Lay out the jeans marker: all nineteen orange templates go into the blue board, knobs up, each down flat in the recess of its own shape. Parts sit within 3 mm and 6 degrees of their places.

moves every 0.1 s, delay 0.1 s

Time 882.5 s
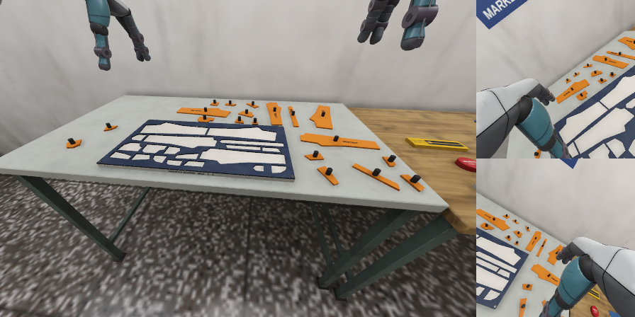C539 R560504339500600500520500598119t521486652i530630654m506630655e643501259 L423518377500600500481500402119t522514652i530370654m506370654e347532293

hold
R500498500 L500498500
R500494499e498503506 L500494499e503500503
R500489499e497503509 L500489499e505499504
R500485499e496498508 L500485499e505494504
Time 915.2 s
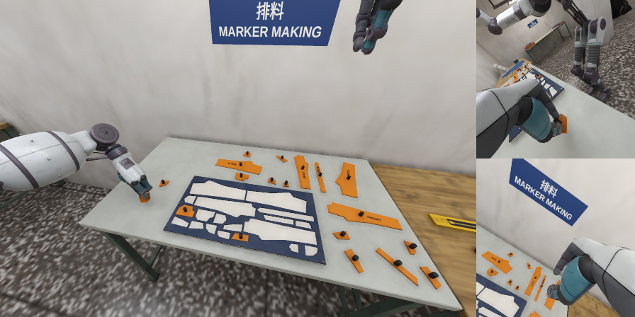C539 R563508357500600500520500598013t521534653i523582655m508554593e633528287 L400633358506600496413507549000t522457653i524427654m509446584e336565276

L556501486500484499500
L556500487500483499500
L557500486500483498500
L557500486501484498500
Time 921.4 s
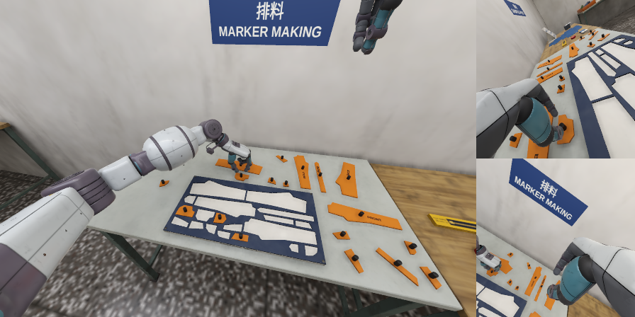C539 R563508357500600500520500598013t521534653i523582655m508554593e633528287 L500638400508600500401508492012t521465653i523419654m509445593e391592323

L500512500t500496500i500504500
L500513500
L500511500t500496500
L500508500t500497500i500504500
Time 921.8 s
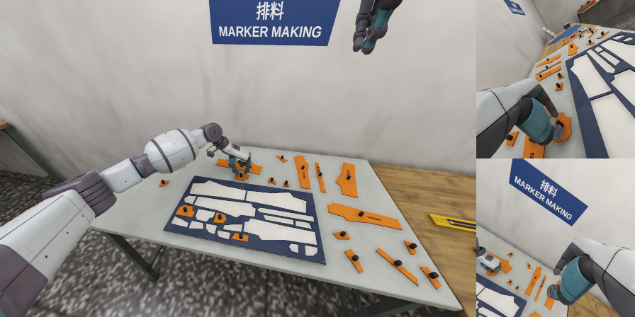C539 R563508357500600500520500598013t521534653i523582655m508554593e633528287 L500643400508600500401508492008t521462653i523422655m509445593e392594322

L500504500t500497500
Lt500497500i500504500
Lt500497500i500504500
Lt500497500i500504500
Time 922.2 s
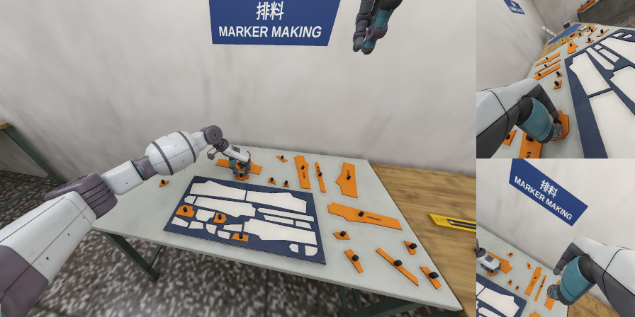C539 R563508357500600500520500598013t521534653i523582655m508554593e633528287 L500645400508600500401508492003t521458653i524425655m509445593e392595322

Lt500499499i500502499
Lt501495498i501505498m500501496
L500500500i501504498
L500496500i501505499
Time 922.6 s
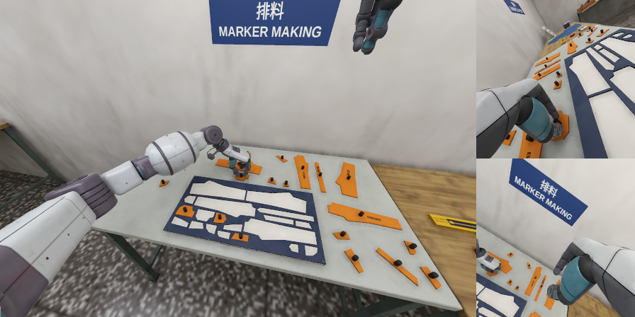C539 R563508357500600500520500598013t521534653i523582655m508554593e633528287 L500645400508600500401508492001t521458653i524427655m509445592e392595322

L499489498m500500496
L494476492t500495499m500500496e487488499
L489467484m500500496e477484495
L481467472500499500500m500500496e466485487
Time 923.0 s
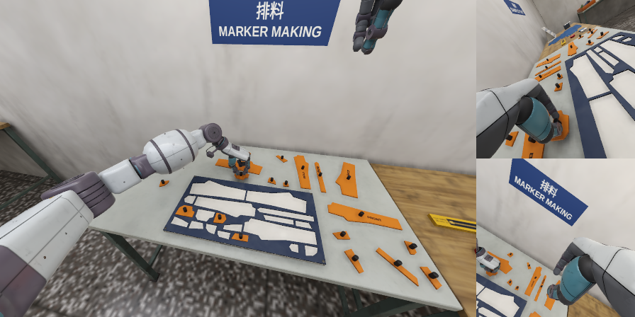C539 R563508357500600500520500598013t521534653i523582655m508554593e633528287 L499640398508600501401508492000t522457652i524427655m509446586e390592321

L473475461499498500500e458488478
L469486455499498500500t501495499m500499497e454491471
L468495453499498500500e454491467
L468501453499498499500e455491465
